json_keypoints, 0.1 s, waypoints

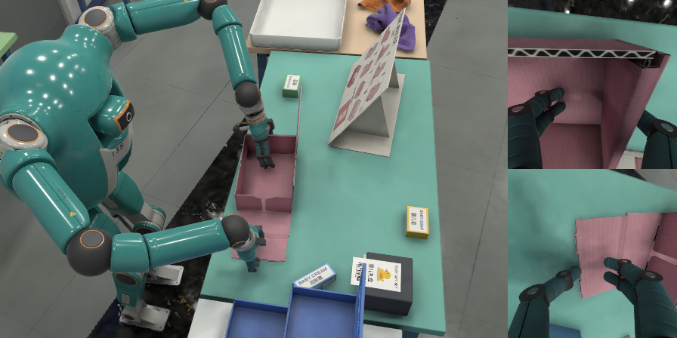R 556 -202 25, 10 38 -92, -11 92 37, 32, tips 0 -25 145, 12 24 147, -12 24 146. L 530 156 21, 24 -1 -97, -4 100 -2, 80, tips 0 49 145, 12 -48 146, -12 -47 147. Base. Camera 750 -878 1139, -17 64 -75, 98 19 -6
{"right": {"points": [544.2, -247.8, 135.9, 558.7, -226.1, 16.0, 552.7, -178.4, 35.0], "thumb": [0.0, -24.7, 144.7], "index": [11.5, 24.4, 146.5], "middle": [-11.5, 23.8, 146.1]}, "left": {"points": [501.4, 157.0, 137.9, 528.4, 206.0, 20.6, 532.4, 106.2, 22.3], "thumb": [0.0, 49.3, 145.2], "index": [11.5, -48.0, 146.2], "middle": [-11.5, -47.5, 146.7]}, "base": [0.0, 0.0, 0.000]}

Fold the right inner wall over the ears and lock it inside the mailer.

{"right": {"points": [546.0, -247.7, 135.2, 560.2, -226.3, 15.1, 554.2, -177.8, 34.6], "thumb": [0.0, -25.3, 145.2], "index": [11.5, 23.9, 146.4], "middle": [-11.5, 23.9, 146.1]}, "left": {"points": [501.6, 152.6, 124.7, 528.0, 208.9, 9.3, 532.6, 103.0, 7.3], "thumb": [0.0, 49.8, 145.3], "index": [11.5, -61.7, 147.2], "middle": [-11.5, -48.1, 146.6]}, "base": [0.1, 0.1, 0.000]}
